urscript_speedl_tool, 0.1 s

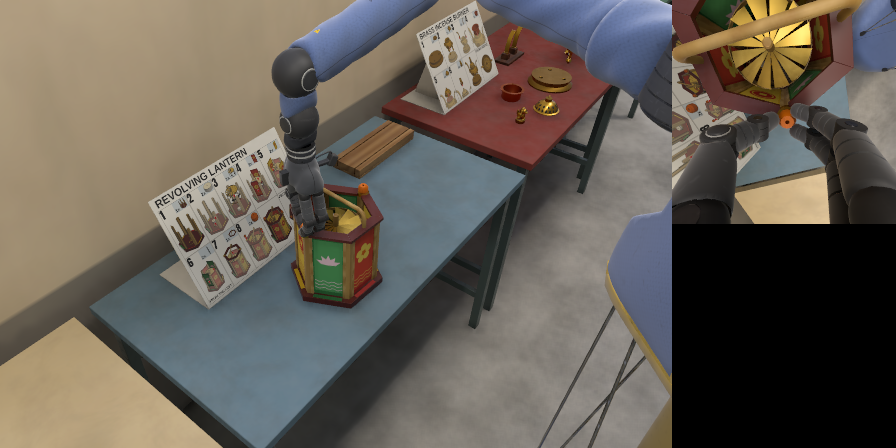R -72 832 978, 0 100 0, 49 0 -87, 13, tips 0 -18 176, 15 18 178, -15 19 178. Base. Camera 1078, 0 65 76, 100 0 0

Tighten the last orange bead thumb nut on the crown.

speedl(in_tool([0.005, -0.003, 0.000, -0.01, 0.01, 1.81]), a=5)
rq_move(255)
set_thumb([0.000, 0.000, 0.000])
set_index([0.000, 0.000, 0.000])
set_middle([0.000, 0.000, 0.000])
set_base([0.000, 0.000, 0.00])
